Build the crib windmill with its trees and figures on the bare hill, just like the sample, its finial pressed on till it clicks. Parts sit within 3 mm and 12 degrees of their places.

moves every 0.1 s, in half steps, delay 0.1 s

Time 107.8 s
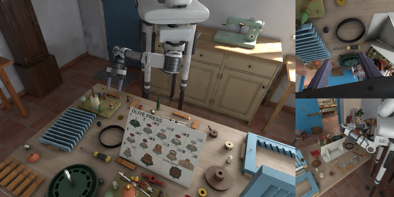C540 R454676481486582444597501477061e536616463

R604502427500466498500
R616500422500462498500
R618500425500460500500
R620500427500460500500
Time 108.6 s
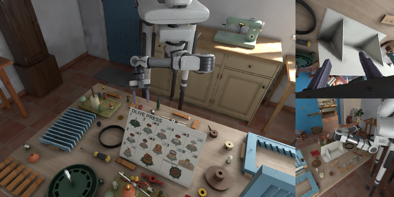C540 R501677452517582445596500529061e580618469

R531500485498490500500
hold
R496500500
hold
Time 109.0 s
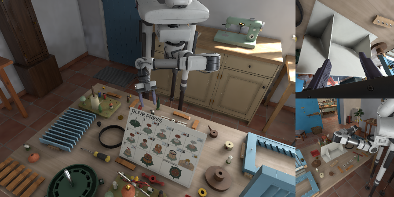C540 R505677450519582445594500534061e583617470

hold
R550500478500484500500
R601500457500468500500
R632500448500460500500
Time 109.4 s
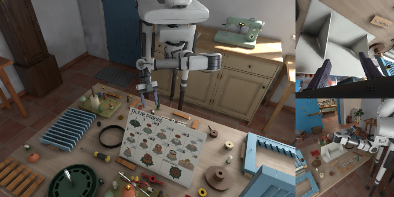C540 R515677446525582448590500543061e590618474

R632500452500460500500e585510555
R633500458500460500500e581512559
R633500462500460500500e572510560
R634500468500460500500e564506561
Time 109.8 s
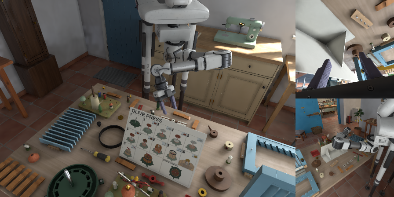C540 R542677437538582457575501567061e606620486

R634500472500460500500e556504561
R634500476500462498500e552504562
R637500480500462498500e545508558
R637498484500462500500
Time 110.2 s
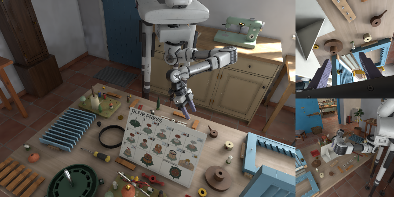C540 R569677432548582469554500584061e617621498

R637500486500462500500
R635506486500462500500
R633514486500462500500
R629530487500462500500
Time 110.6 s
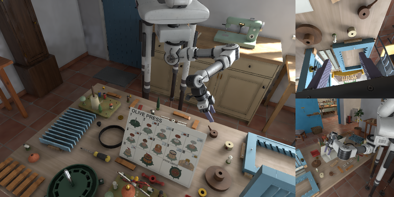C540 R597678430554582483529500596061e623622508

R623546487500464498500e517532515
R609570488500468498500e514546503
R595590490500474500500e512552497
R572610492500480500500e509560493
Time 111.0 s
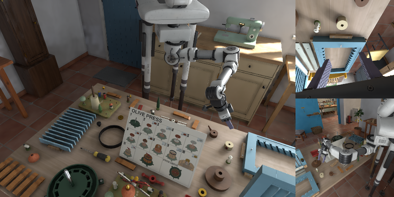C540 R620691427557582497507500600061e626630510

R552620493500486500500e507570489
R528628496500492500500e503572486
R516626497498496500500
R504606500
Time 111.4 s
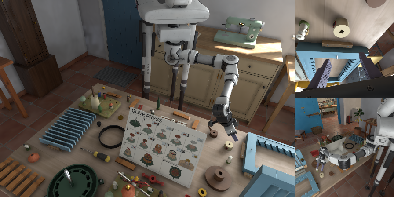C540 R629716427557582501499500600061e627644507

R500576500
R496538498500500500500
R498514498
hold
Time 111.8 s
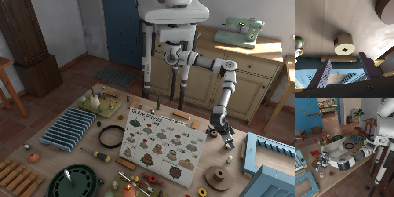C540 R628726427557582501499500600061e626649506

hold
hold
R500522504500508500500
R501546508500516500500
R503558508500514500500
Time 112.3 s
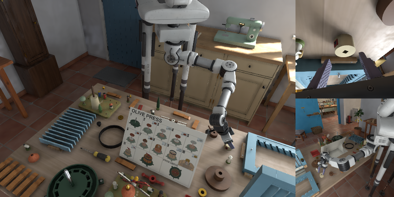C540 R629730427557582498504500600061e627651507

R502550502
R498530500
R498512500
R500500500
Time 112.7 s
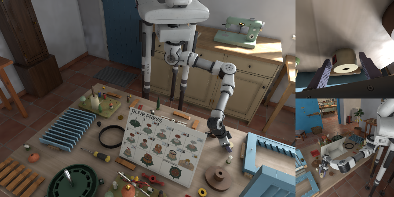C540 R629737428557582496507500600061e627654507

R500500500500500500484
hold
R500500500
hold
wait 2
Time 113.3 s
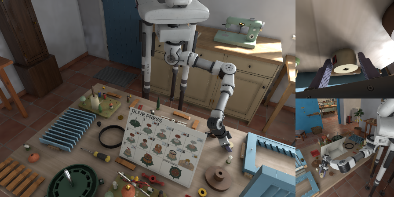C540 R629737428557582496507500600049e627654507

hold
hold
R500470500500500500495e505486508
R500436500e507468511
R500398500
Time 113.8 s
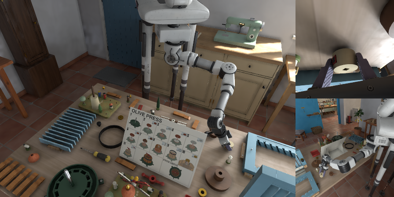C540 R629731428557582496507500600049e628651508

R496376500
R488366501500504500500e504428518
R478366500500508500500e502432520
R458374502500516500500
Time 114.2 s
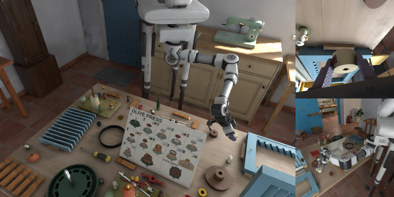C540 R626706428557582494509500600049e629637512

R440382503500520498500
R414400506500528498500
R396418505502534500500
R382442506502540500500e487468491
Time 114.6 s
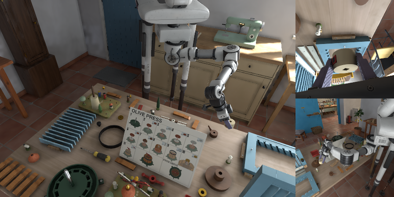C540 R610685429555582484528500596049e626625513

R378460507500540500500e486480483
R392480507500536500500e488490481
R412490506500530500500
R430498504500524500500
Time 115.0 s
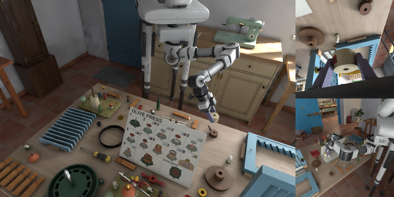C540 R589679430550582471551500586049e624621510

R434498504500522502500
R416500507500528502500
R391500512500536500500
R371500517500542500500e470498450
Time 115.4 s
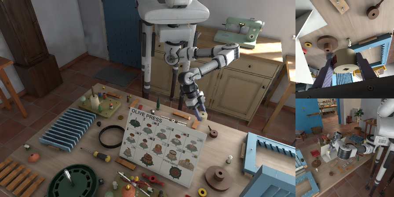C540 R571679431543582461567500574049e621620504

R365500522500546500500e467502447
R364502526500548500500
R364500530500548500500
R363500536500548502500
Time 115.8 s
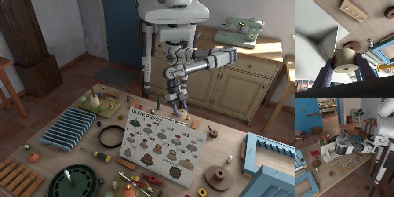C540 R544679436528582450587500549049e612619493

R365500540500548502500
R367500542500548500500e438502439
R367500546500548500500
R368500550500548500500
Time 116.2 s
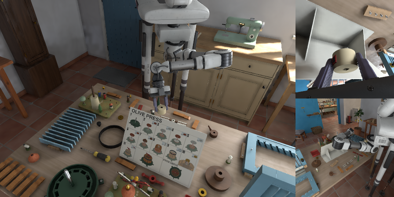C540 R516679445510582443599500517049e600619480

R368498554500548500500
R371498558500546502500
R371500560500546502500e409504450
R373500561500548500500e406508454
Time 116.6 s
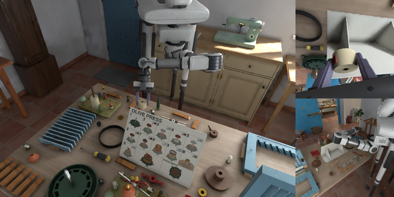C540 R490679456491582443599500484049e582618470

R373500565500548500500
R376500569502548502500
R378500573502548502500
R380500573500546500500
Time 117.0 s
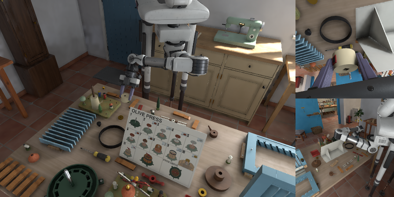C540 R464679470473582450588500452049e562619463

R380500577500546500500
R380498579500546502500
R383498581500548502500e399518497
R385498582500548502500
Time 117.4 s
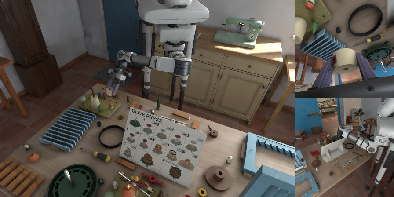C540 R437679488456582463565500424049e540620461

R387500582500546500500
R391500582500544500500
R401498579500542502500
R421498563502534502500
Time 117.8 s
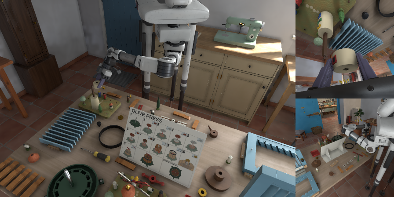C540 R417679503448582476542500409049e521623464

R446498543500524502500
R472500521
R490500505500504500500
hold
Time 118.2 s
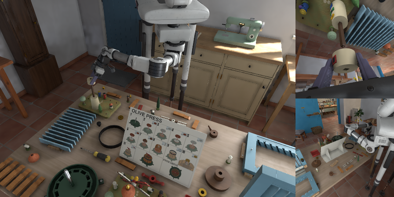C540 R410679509445582482531500405049e514624466

hold
hold
R500512500
R498526498500498500500
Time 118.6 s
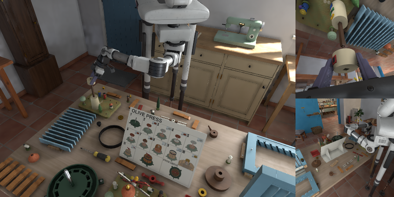C540 R410680508446582482531500405049e514625466

R498532498
R500528498
R502524500
R502522500
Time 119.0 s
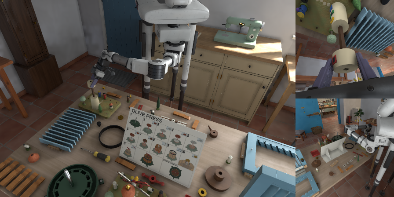C540 R410686508446582481532500405049e513627465

hold
R500504500
hold
hold
R500522500e496518498
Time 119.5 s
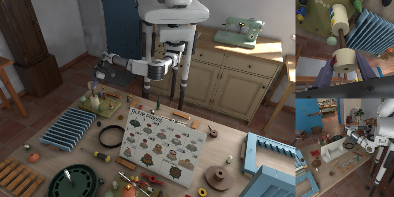C540 R410687508446582482532500405049e513628465

R500548498e492534497
R500570498
R500572498500500498500
R500566498
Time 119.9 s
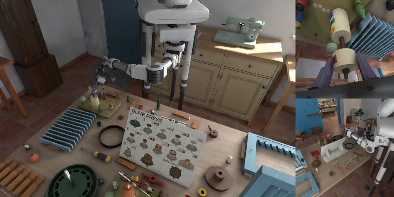C540 R410699508446582482532500405049e511635464

R500552500
R500538498
R500526498
R500514498
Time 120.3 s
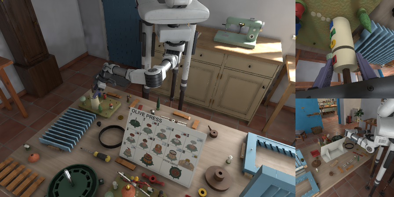C540 R410708508447582482532500405049e510640464

hold
hold
R500500498500500500510
hold
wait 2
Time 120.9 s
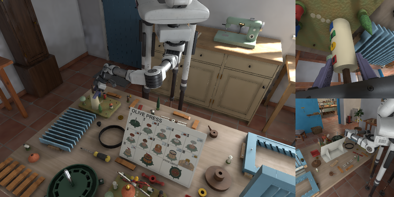C540 R410708508446582482532499405058e510640464

hold
R500500502
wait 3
R508478503
R517458507
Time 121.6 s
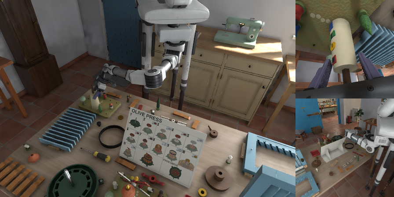C540 R410707508447583482532500405059e511639464

R521442508
R521440508500500500503
R522430502500498500500
R528428496500496498500
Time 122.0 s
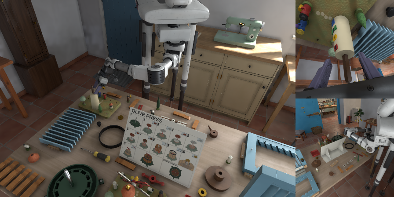C540 R415695509446582481532499405062e515631464

R535448485502494498500
R544474474502490496500
R555492463504486496500
R568498454503484494500e565494486
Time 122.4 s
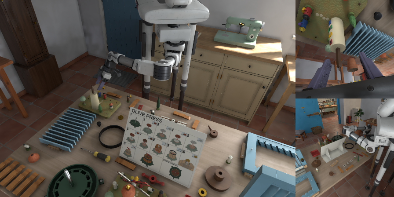C540 R425687504450584479540500408062e523626462

R589502438503478492500e585498485
R606502428503474490500
R618502425505472490500
R620502425507470489500
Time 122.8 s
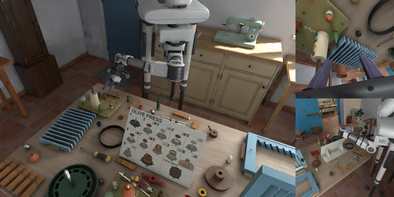C540 R444688492459587474553500416062e544625460

R620502427507470491500
R622502429507470491500
R624502431507470491500
R625502433507470489500
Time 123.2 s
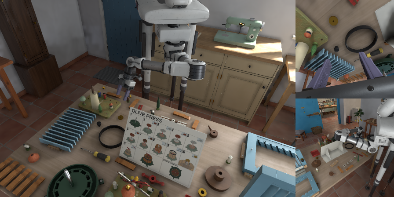C540 R469688477470591471570501429062e571624463

R625502437509470491500e621508548
R625500441509470491500e615512554
R627502443509470493500e612510564
R628502445509470493500e603508571
